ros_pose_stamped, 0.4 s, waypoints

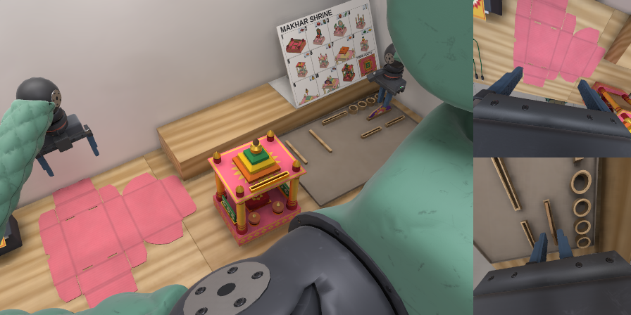R 667 -784 75, 0 0 -100, 100 -8 0, 21. L 809 301 318, 0 0 -100, 0 -100 0, 110. Base. Camera 7 294 1043, 57 -35 -74, -56 -83 -4
right_pose: {position: {x: 0.6668, y: -0.7841, z: 0.0754}, orientation: {x: 0.735, y: 0.679, z: -0.001, w: 0.000}}
right_gripper: {position: 0.0206}
left_pose: {position: {x: 0.8085, y: 0.3014, z: 0.3182}, orientation: {x: -1.000, y: 0.000, z: 0.001, w: 0.000}}
left_gripper: {position: 0.1100}
base: {forward: 0.0000, left: 0.0000, turn_left: 0.000}

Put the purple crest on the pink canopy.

right_pose: {position: {x: 0.6673, y: -0.7842, z: 0.0468}, orientation: {x: 0.737, y: 0.676, z: -0.001, w: 0.000}}
left_pose: {position: {x: 0.8089, y: 0.3012, z: 0.3181}, orientation: {x: -1.000, y: 0.000, z: 0.001, w: 0.000}}
